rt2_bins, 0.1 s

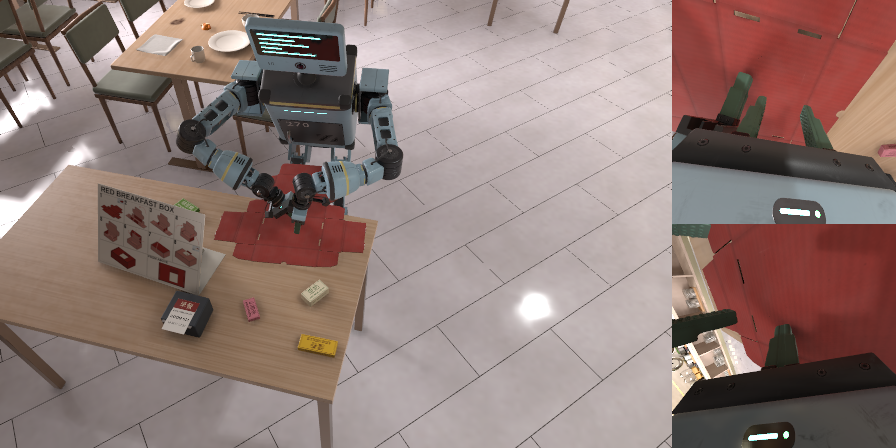R 462 12 16, 10 65 -75, 11 -76 -64, 0. L 533 20 78, -2 -16 -99, 100 1 -2, 49. Base. Camera 1657 312 1410, -65 -9 -76, -13 99 0

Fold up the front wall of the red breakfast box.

0 128 128 128 128 128 128 255 125 128 123 120 128 128 163 128 128 128
